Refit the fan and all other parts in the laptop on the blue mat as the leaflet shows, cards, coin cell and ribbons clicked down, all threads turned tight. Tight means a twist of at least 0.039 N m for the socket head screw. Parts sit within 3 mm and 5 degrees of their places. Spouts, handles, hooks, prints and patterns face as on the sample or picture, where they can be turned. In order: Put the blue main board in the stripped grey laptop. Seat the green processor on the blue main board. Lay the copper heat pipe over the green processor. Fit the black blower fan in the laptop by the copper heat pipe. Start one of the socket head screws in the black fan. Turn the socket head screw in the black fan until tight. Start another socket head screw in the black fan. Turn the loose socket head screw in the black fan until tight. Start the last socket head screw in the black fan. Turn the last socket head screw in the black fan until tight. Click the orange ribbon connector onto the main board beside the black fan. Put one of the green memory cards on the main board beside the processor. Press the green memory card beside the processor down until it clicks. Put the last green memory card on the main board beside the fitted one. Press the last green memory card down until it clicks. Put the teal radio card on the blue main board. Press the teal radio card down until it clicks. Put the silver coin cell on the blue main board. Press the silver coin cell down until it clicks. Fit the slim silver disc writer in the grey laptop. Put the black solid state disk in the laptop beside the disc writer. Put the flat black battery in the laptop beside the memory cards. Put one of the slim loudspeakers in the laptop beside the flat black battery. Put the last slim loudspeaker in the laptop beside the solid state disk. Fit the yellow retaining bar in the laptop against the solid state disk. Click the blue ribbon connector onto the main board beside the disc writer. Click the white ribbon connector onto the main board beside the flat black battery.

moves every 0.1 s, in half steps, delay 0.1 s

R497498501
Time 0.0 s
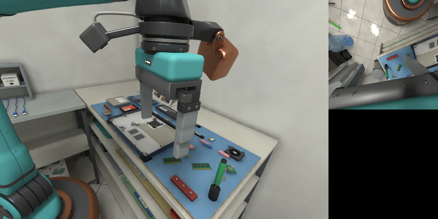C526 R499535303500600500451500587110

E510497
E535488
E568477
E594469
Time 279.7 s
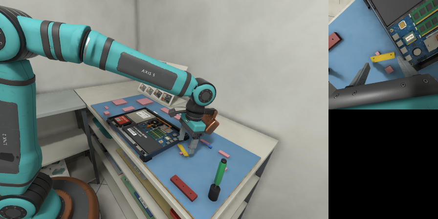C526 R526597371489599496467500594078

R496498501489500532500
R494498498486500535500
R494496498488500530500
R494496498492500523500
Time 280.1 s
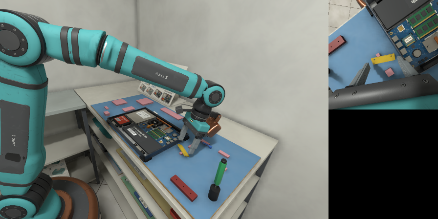C526 R526597370470595489467500594078

R496496501495500513500
hold
R497498501499500502500
hold
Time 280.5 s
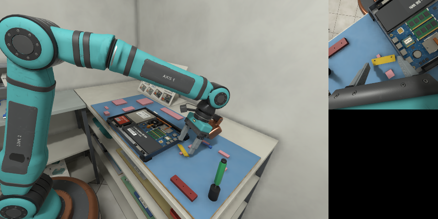C526 R525596370462592487467500594078

hold
hold
R497496501503500491500
R499496502507500479500
R500496500512500466500
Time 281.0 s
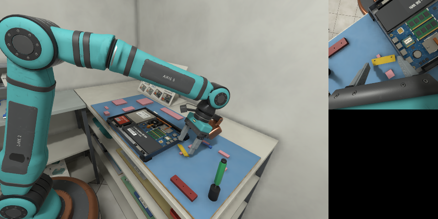C526 R525597370465593488467500594078

R502496501513500462500
R500498500511500468500
R499498502507500479500
R499498502505500487500
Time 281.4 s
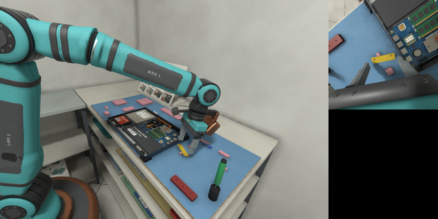C526 R526596370483598494467500594078

hold
hold
hold
hold
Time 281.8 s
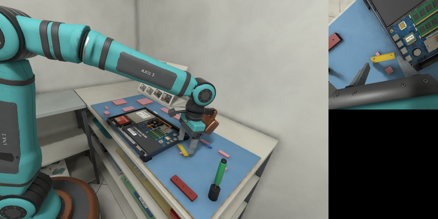C526 R526596371489599497467500594078

R497498501497500509500
R496498501493500521497
R496498501487500531500
R492498499485498537500
R494496500489498532500
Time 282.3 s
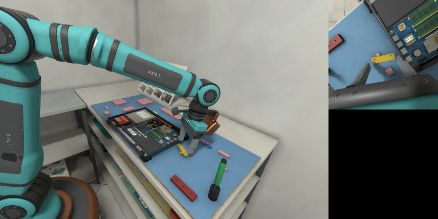C526 R526597370478597493467500594075

R494496498492500523500
R496496499496500511500
R496496501498500506500
hold
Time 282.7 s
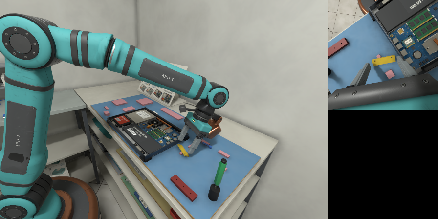C526 R525596370463592487467500594075

hold
hold
R497510501499500502500
R497522501
R497526501499502502500
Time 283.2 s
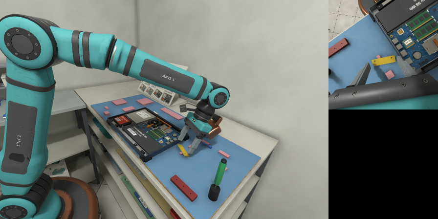C526 R525597370462591486467500594075

R498520499
R498512499
R497506501
R497502501
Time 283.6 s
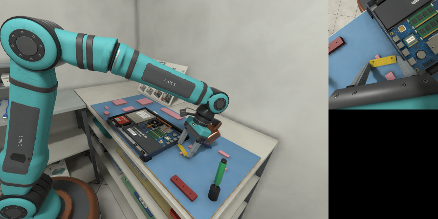C526 R525601370461591487467500595075

hold
R498498499500500500493
hold
hold
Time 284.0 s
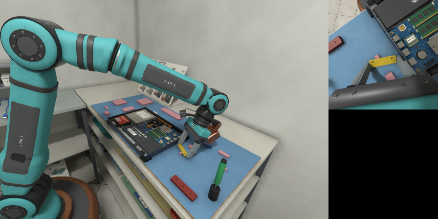C526 R525602370461591487467500595071

hold
R497496501500500500496
hold
hold
R497498501
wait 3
R498480499
R495462502500498500500
R480448510501486496500
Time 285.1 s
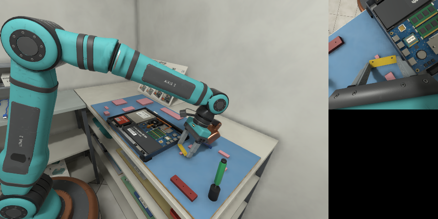C526 R525601370460591487467500595071

R460450522502470494500
R430462538504448489500
R409478552508430486500
R400492556512418486500
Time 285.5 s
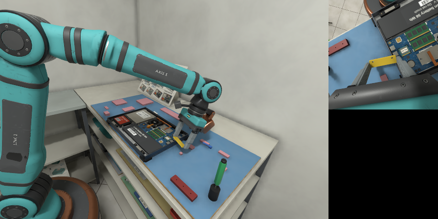C526 R518593374466592482451500587071

R404496556515412486500
R410500555517412489500
R414498555518412491500
R413500554519412494500
